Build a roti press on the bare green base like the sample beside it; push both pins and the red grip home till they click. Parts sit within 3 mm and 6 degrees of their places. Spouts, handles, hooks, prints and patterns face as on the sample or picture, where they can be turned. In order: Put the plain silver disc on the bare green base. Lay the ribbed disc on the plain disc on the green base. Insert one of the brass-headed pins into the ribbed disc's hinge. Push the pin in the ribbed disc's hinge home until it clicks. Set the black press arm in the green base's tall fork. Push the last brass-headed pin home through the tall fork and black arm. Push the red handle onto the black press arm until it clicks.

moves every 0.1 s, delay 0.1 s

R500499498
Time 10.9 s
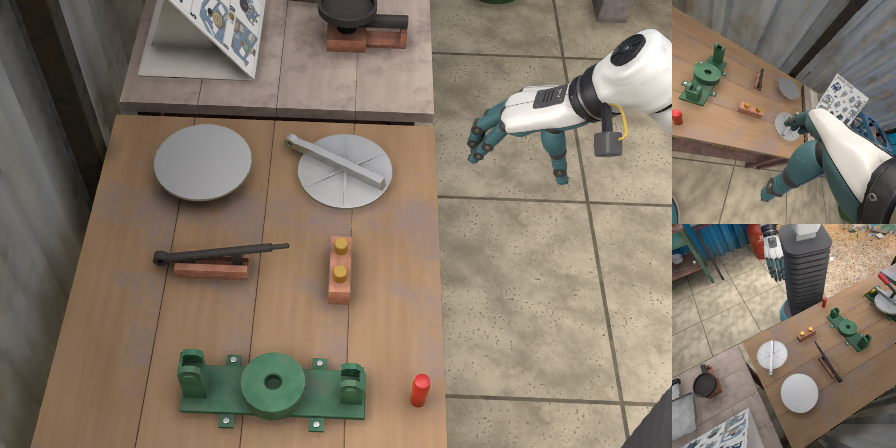C555 R559714425500600499406500535096t515488623i521606624m504606625r487607622l472604602e651623424

B501498502
B502492506
B505484513
R500499502 B508475520
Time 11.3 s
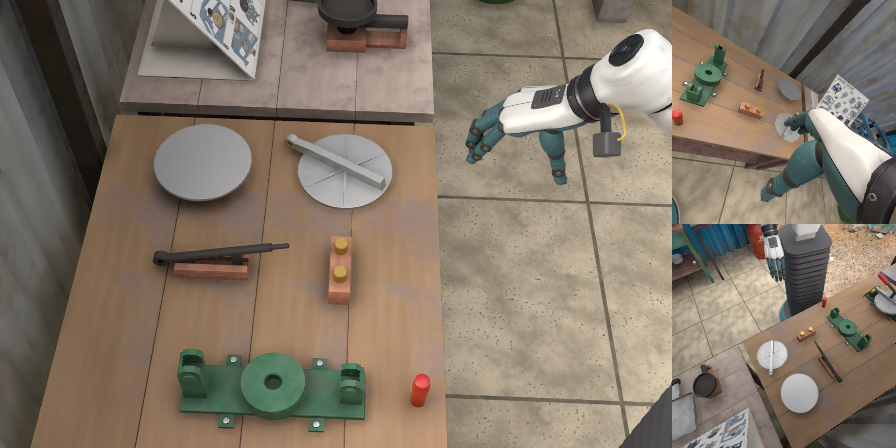C555 R559714425500600500406500534096t515488623i521606624m504606625r487607622l472604602e651623425

B511467526
B513459531
B515453537
B517449541
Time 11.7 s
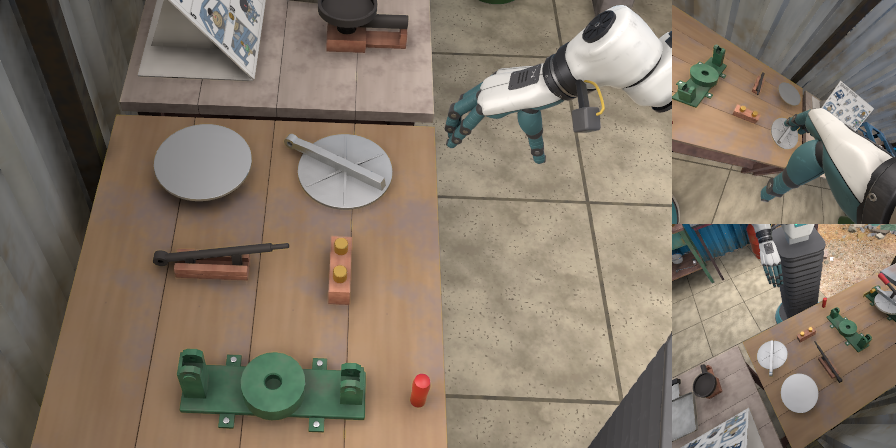C555 R551714434500600499403500526096t515488623i521606624m504606625r487607622l472604602e645623440

B519444545
B521441548
B522438550
B522436552
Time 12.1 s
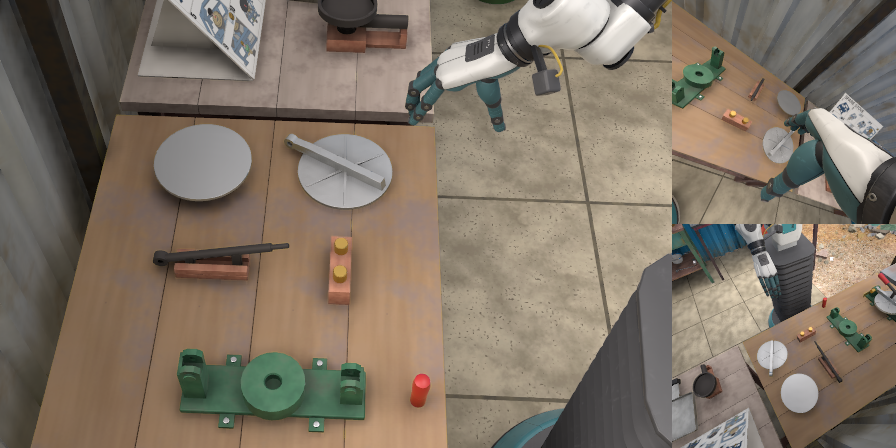C555 R538714446500600499401500513096t515488623i521606624m504606625r487607622l472604602e631623463

B522436551
B522436552
B521439549
B520442547
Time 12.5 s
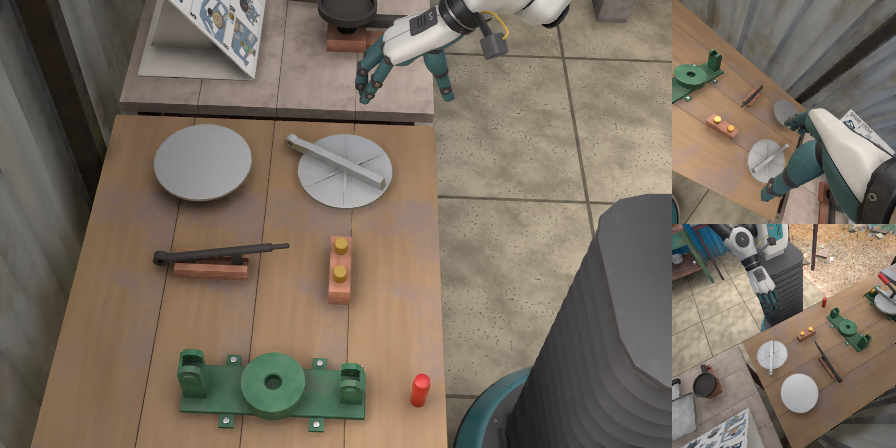C555 R522714458500600499400500498096t515488623i521606624m504606625r487607622l472604602e610622488

B519445544
B517450540
B515455536
B512463530
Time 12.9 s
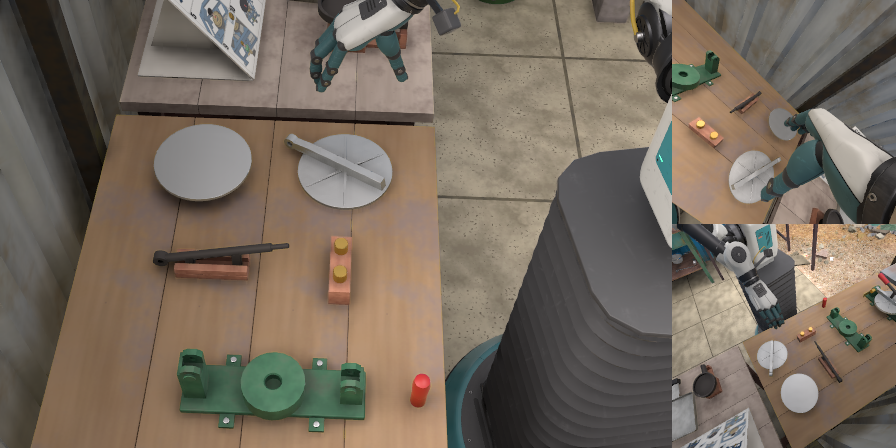C555 R508714464500600499401500487096t515488623i521606624m504606625r487607622l472604602e590622506

B509471524
B507478518
B504486511
hold
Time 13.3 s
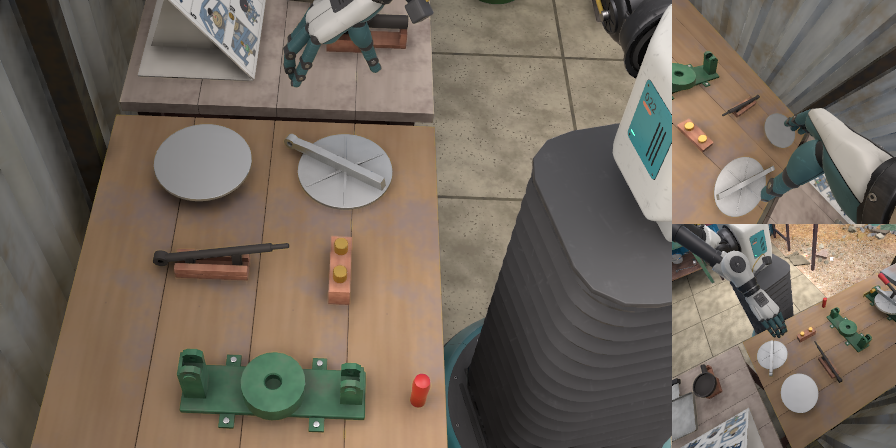C555 R498714468501600500402500479096t515488623i521606624m504606625r487607622l472604602e578622515

hold
hold
hold
hold
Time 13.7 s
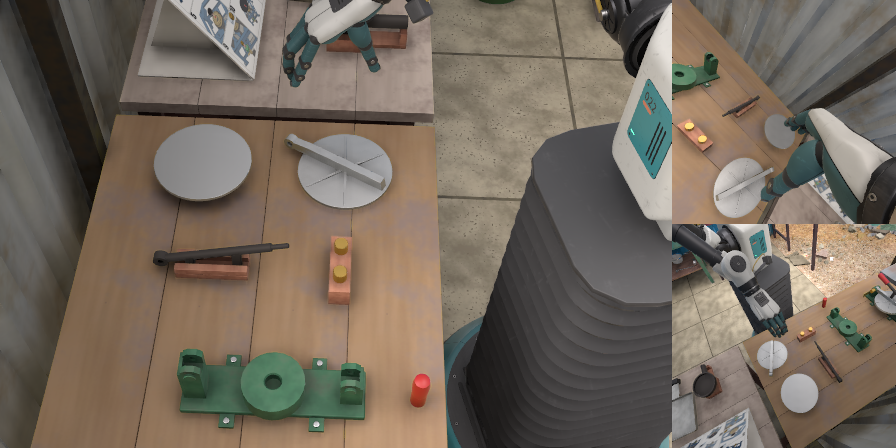C555 R498714468500600500402500478096t515488623i521606624m504606625r487607622l472604602e577622516

hold
hold
hold
hold
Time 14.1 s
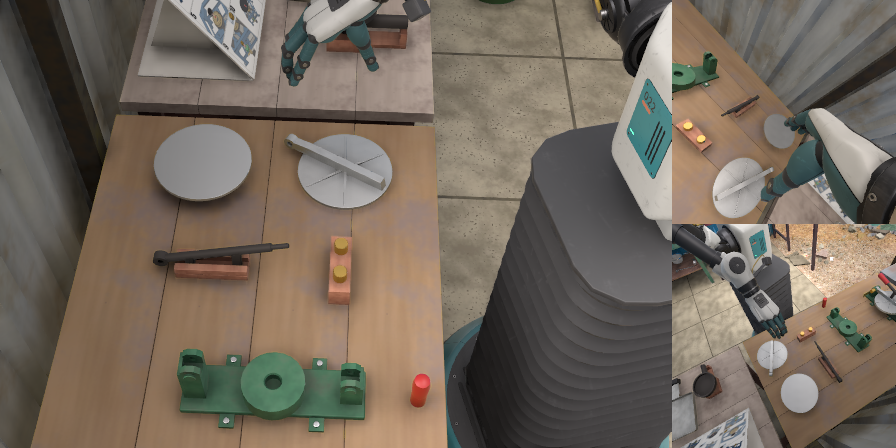C555 R498714468500600499402500479096t515488623i521606624m504606625r487607622l472604602e576623517

hold
R500498499
R499498501498502500500
R497497503496504500500
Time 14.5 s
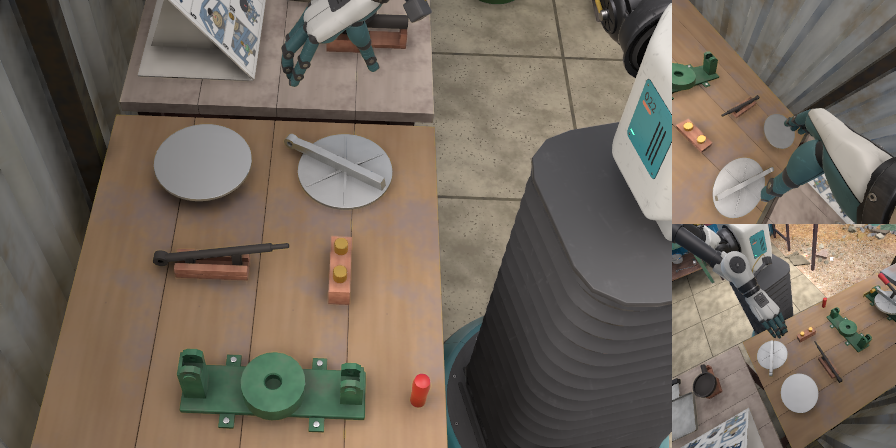C555 R498714468500600500402500479096t515488623i521606624m504606625r487607622l472604602e576622517

R495496505494507501500
R492494508493509501500
R491494510491511501500
R489494512489513500500
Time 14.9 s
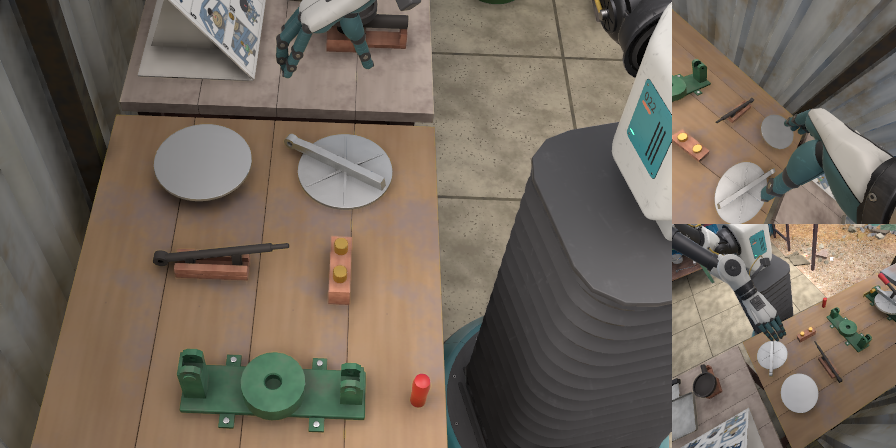C555 R495713471499600491401498488096t515488623i521606624m504606625r487607622l472604602e577626522

R488495514487515500500
R487496517486517499500
R487497520485519499500
R487499522483520498500
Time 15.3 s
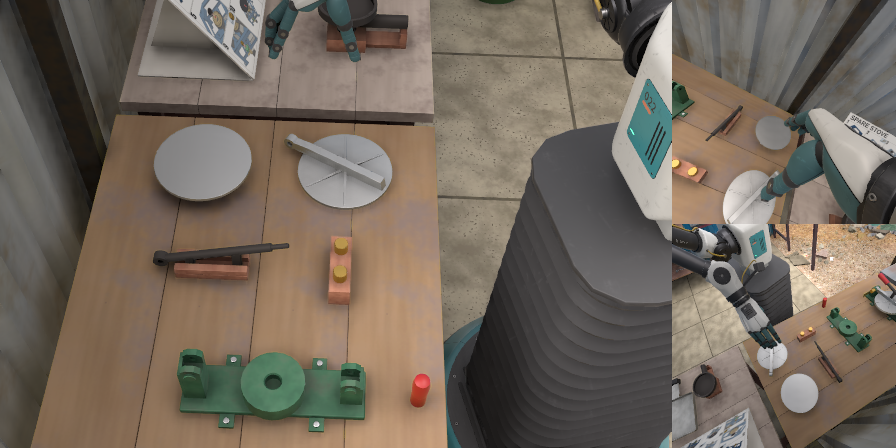C555 R490711476497597474400499509096t515488623i521606624m504606625r487607622l472604602e577634532

R487502522482521497500
R487506523481522496500
R488509523480522495500
R490513523479522494500
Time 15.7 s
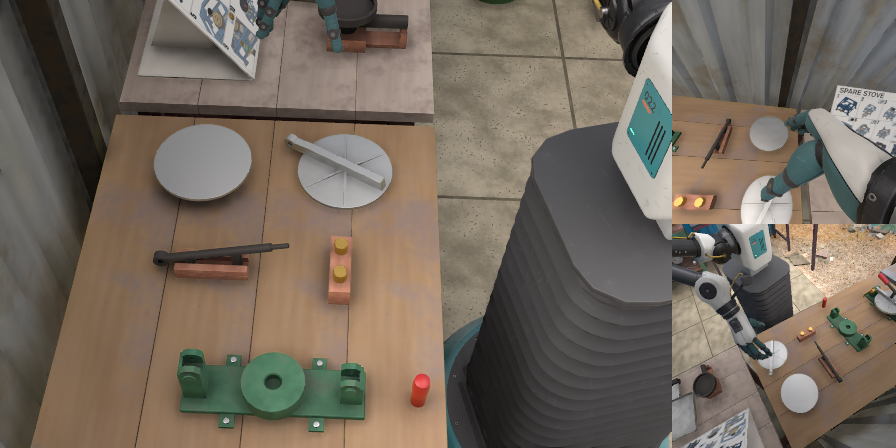C555 R486712484491589456406507532096t515488623i521606624m504606625r487607622l472604602e578649544

R491516522480522493500
R492520520480522492500
R494522517480521491500
R495525514480520490500
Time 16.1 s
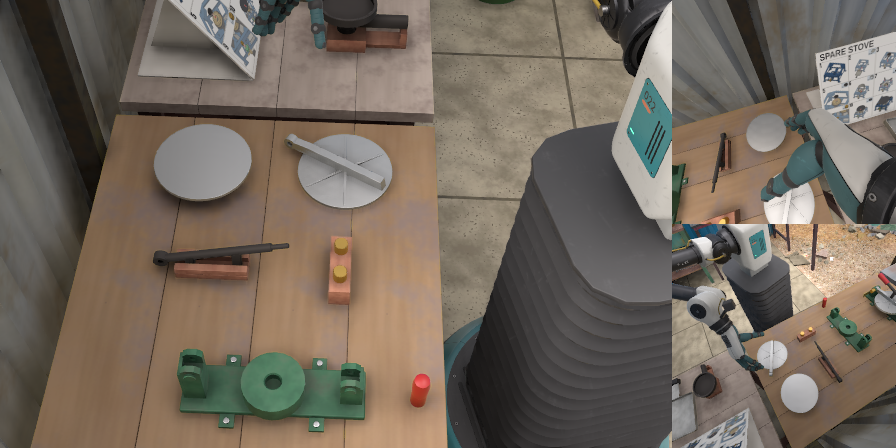C555 R481719493482574435422530555096t515488623i521606624m504606625r487607622l472604602e579669552

R497526511481518490500
R498527508483517489500e502549502
R499527504484515490500e500542499
R499526502485514490500e501532497
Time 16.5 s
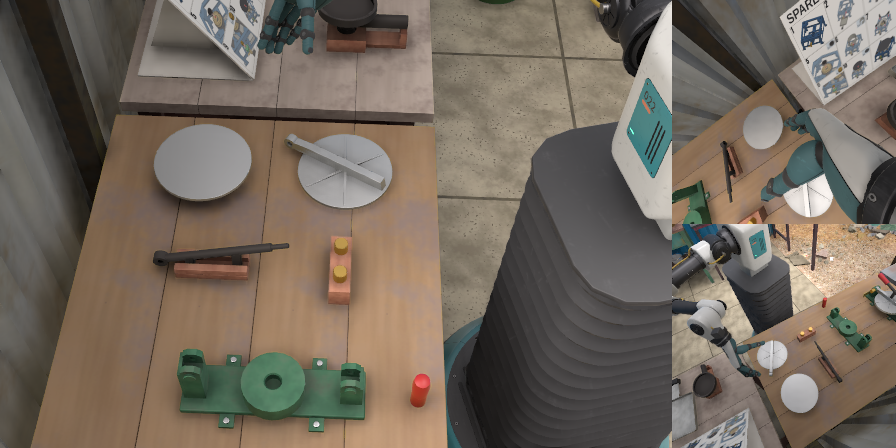C555 R480728496475560424440552561096t515488623i521606624m504606625r487607622l472604602e580692555

R500525499486512490500e502539494
R501522498488510491500e500534494
R501519497490508492500e500529494
R501515496492507494500
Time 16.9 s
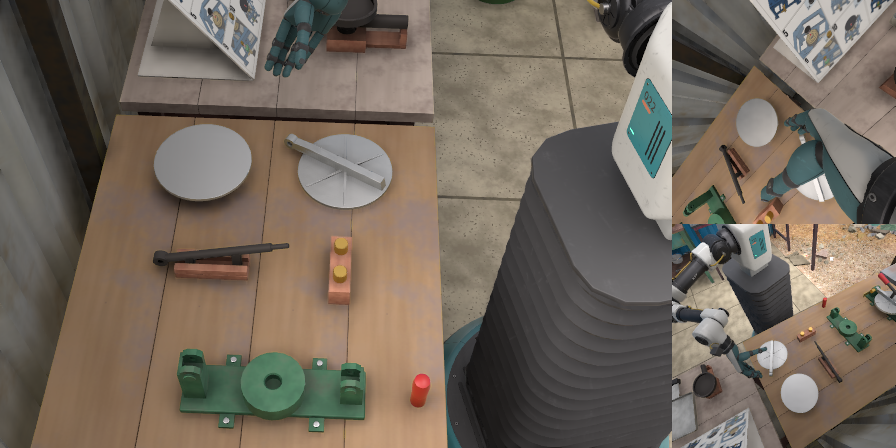C555 R479738497469548418459571557096t515488623i521606624m504606625r487607622l472604602e580705554

R501512496494505495500
R501507496496504496500
R501503497
R501500498499501499500
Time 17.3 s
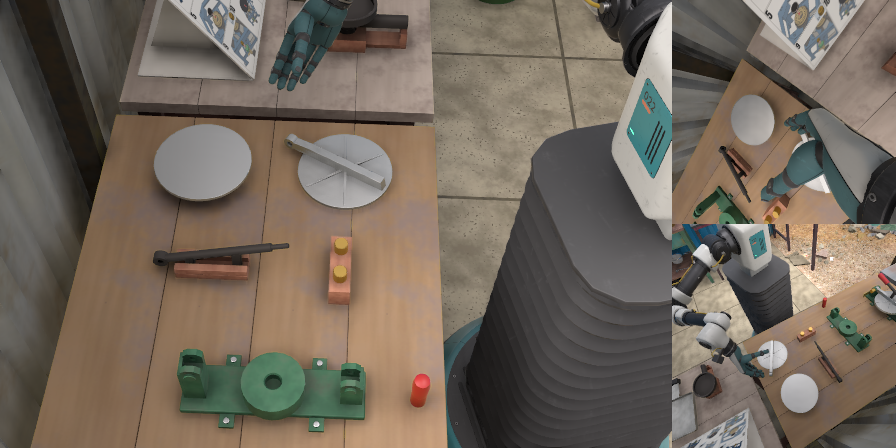C555 R479743496466544417467577554096t515488623i521606624m504606625r487607622l472604602e580713551

R501499499
hold
hold
hold
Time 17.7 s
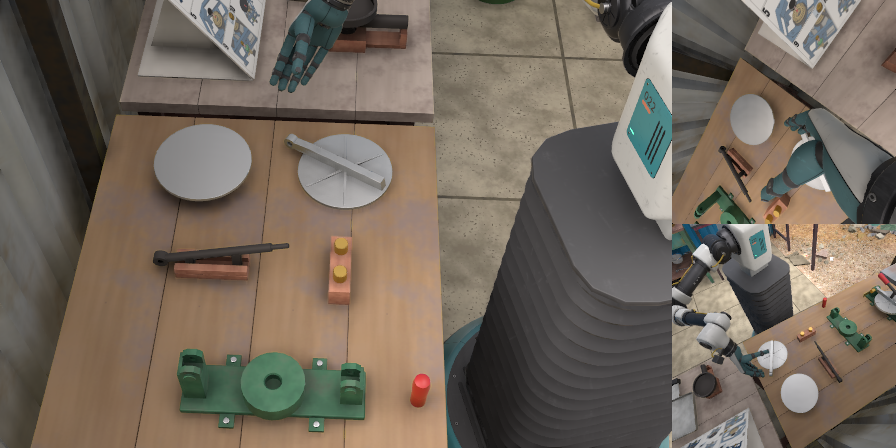C555 R480743496466543417469578554096t515488623i521606624m504606625r487607622l472604602e580713551

hold
R500498498
R500497498
hold
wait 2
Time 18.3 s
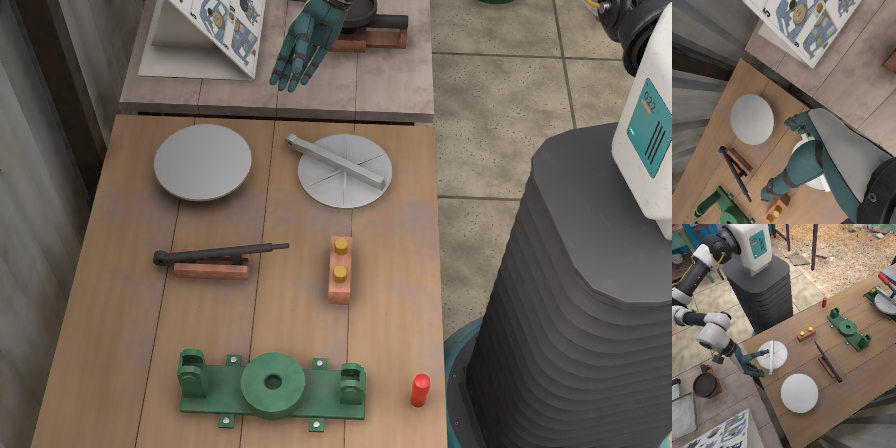C555 R480743495466544417469578554096t515488623i521606624m504606625r487607622l472604602e580714551

R498502502499502498500t500508501i500493501m500492500r500492500l500494503
R494507507497505496500t500512501i500488501m500488500r500488500l500491505
R486517516495509492500t500513501i500486501m500488500r500488500
R480525524492513488500t500512500i500489500m500488500r500488500l501494503
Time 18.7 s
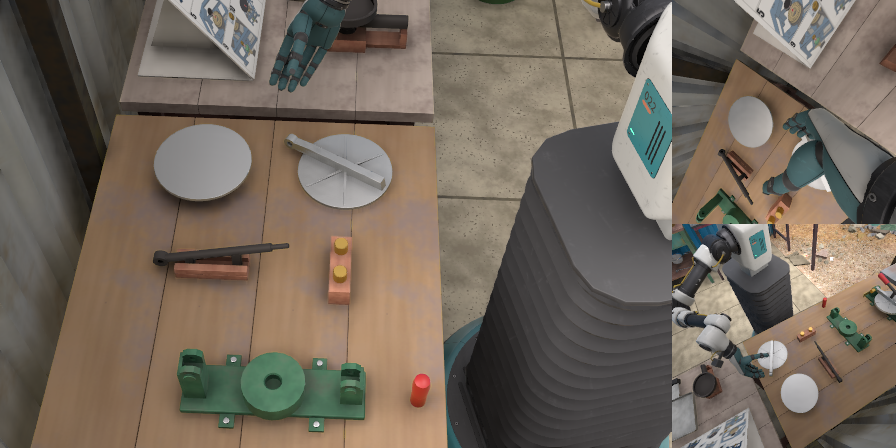C555 R479744497465543417472580553088t515495624i521598626m504599625r488599622l472599605e579717550

R474534531490517483500t500512500i500489500m500488500r500488500l501491503
R471539534488519481500t500512500i500489500m500488500r500488500l500490502
R471540531489519481500t500512500i500489500m500488500r500488500l500489501
R473539525490518483500t500511500i500488500m500488500r500488500l500488500
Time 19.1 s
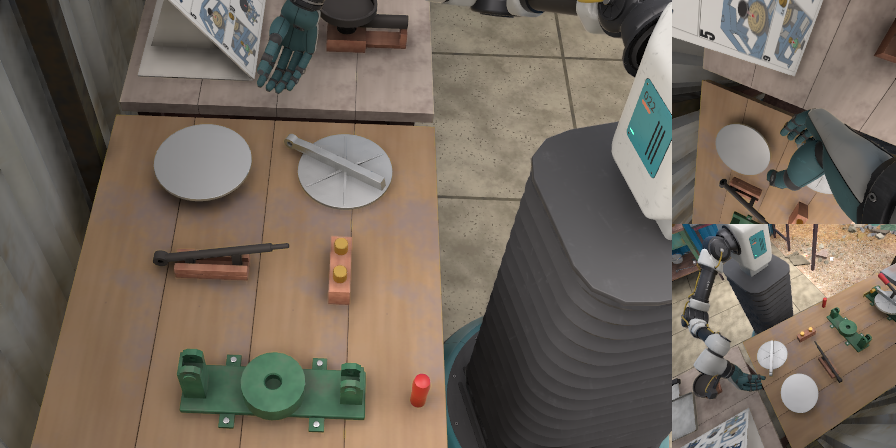C555 R468758510455540420503590544055t515512624i521581626m504582625r488582622l473586609e571732538

R478532510493513488500t500509500i500488500m500488500r500488500l500488500
R482526497496508493500t500509500i500489500m500489500r500489500l500488500
R489515491t500509500i500494500m500495500r500495500l500495500
R494508492t500503500i500496500m500496500r500496500l500495500
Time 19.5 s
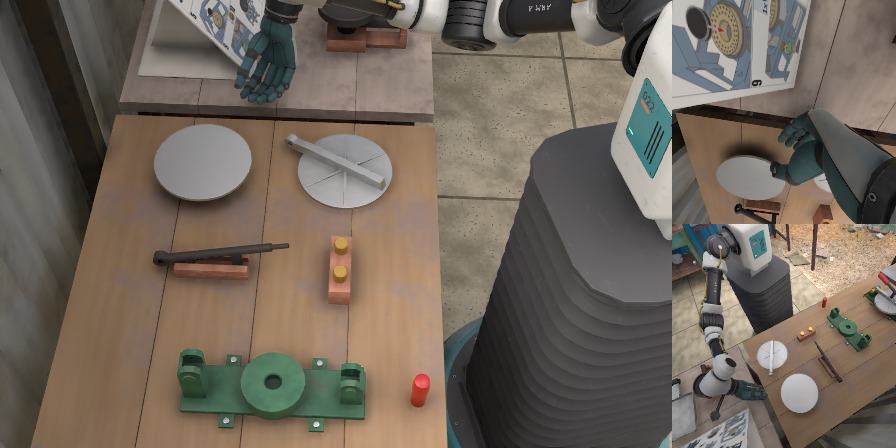C555 R459770514450540423521592534032t515522625i521569626m504569626r488569622l472573609e558738524

Rt500503500
Rt501507498i500495499m500496499r500499500
Rt500502500i500500499m500499500
R501498499i500501500
